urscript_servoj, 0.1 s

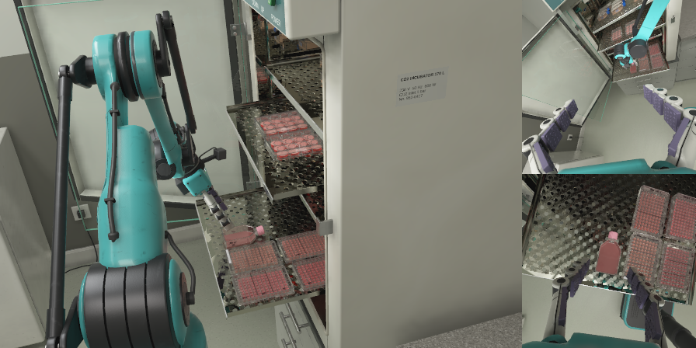R joints 8 56 143 -24 86 82, 619 -365 88, 0 -41 -91, -100 -1 0, 72. L joints 15 6 109 58 82 73, 556 99 500, 36 -78 -52, -92 -22 -31, 116. Torso joints 384. Camera -443 -240 815, 85 -18 -50, -25 -97 -7
servoj([0.1409, 0.9821, 2.4950, -0.4136, 1.5094, 1.4355]) # right
rq_move(96) # right
servoj([0.2696, 0.1053, 1.8989, 1.0206, 1.4300, 1.2797]) # left
rq_move(0) # left
set_torso([0.384])

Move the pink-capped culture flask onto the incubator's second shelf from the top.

servoj([0.1450, 0.9971, 2.5039, -0.4135, 1.5082, 1.4315]) # right
